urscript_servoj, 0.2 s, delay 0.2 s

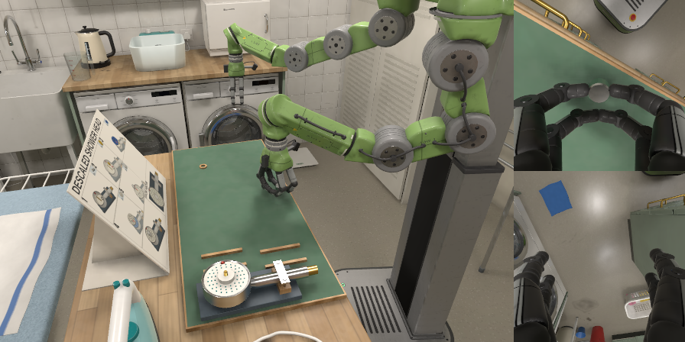R joints 36 67 -12 51 131 133 5, 580 -563 86, 0 0 -100, 0 100 0, 126, tips 18 -74 147, 18 74 147, -18 74 147, -18 -74 147. L joints -15 -23 76 59 122 146 85, 459 99 28, 0 0 -100, -63 78 0, 20, tips 18 17 131, 18 -19 131, -18 -6 131, -18 5 131. Torso joints 741. Base. Camera 524 994 653, -1 -85 -53, -100 3 -2
servoj([0.6315, 1.1689, -0.2168, 0.8874, 2.2822, 2.3289, 0.0793]) # right
rq_move(0) # right
set_thumb([0.018, -0.074, 0.147]) # right
set_index([0.018, 0.074, 0.147]) # right
set_middle([-0.018, 0.074, 0.147]) # right
set_ring([-0.018, -0.074, 0.147]) # right
servoj([-0.2540, -0.3946, 1.3224, 1.0238, 2.1247, 2.5397, 1.4921]) # left
rq_move(215) # left
set_thumb([0.018, 0.017, 0.131]) # left
set_index([0.018, -0.019, 0.131]) # left
set_middle([-0.018, -0.006, 0.131]) # left
set_ring([-0.018, 0.005, 0.131]) # left
set_torso([0.741])
set_base([0.000, 0.000, 0.0000])

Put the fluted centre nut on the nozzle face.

servoj([0.6310, 1.1694, -0.2169, 0.8866, 2.2824, 2.3281, 0.0802]) # right
servoj([-0.0558, -0.3326, 1.3635, 0.9671, 2.0320, 2.6520, 1.5558]) # left
rq_move(244) # left
set_thumb([0.018, 0.008, 0.126]) # left
set_index([0.018, -0.005, 0.124]) # left
set_middle([-0.018, 0.007, 0.123]) # left
set_ring([-0.018, -0.007, 0.123]) # left
